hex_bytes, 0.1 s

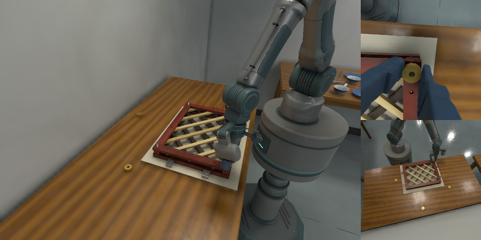R 162 500 472, -3 100 -8, -57 -8 -82, 28. Base. Camera 576, 1 56 83, 100 -2 0

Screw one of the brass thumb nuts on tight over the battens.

7DA7F97FF7FD7C0A9CCF9800800800
